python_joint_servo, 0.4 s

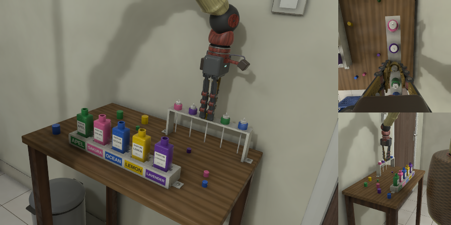R joints 14 57 19 55 0 49 -121, 766 -188 124, 0 0 -100, 96 28 0, 25. Torso joints 400. Base. Camera 110 -671 433, 65 66 -38, 73 -68 9
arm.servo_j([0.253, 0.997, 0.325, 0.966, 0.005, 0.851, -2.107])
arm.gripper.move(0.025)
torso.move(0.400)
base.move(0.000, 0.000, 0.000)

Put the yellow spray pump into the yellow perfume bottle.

arm.servo_j([0.253, 0.878, 0.310, 1.024, 0.005, 0.925, -2.111])
arm.gripper.move(0.015)
